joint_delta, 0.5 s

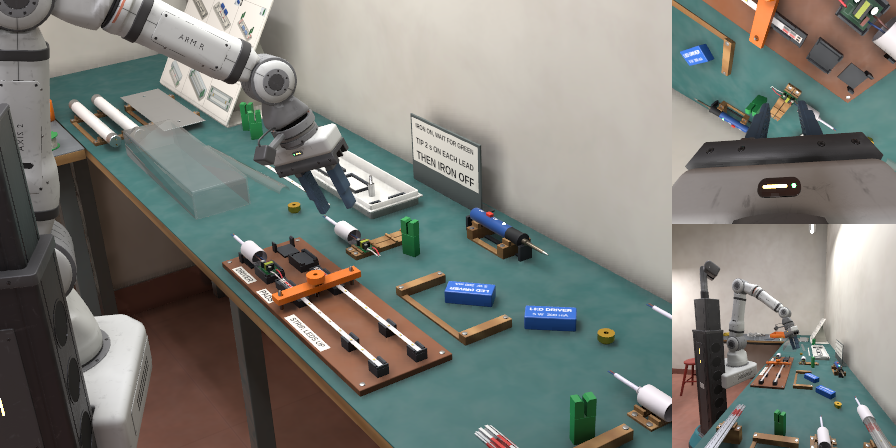R joints 76 3 122 -10 35 -41, 149 -453 105, -1 -37 -93, 47 82 -33, 40. Torso joints 305. Base. Camera -1293 -430 761, 90 -1 -43, -5 -100 -8

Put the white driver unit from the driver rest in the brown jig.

R420548450382554329500 B500500500
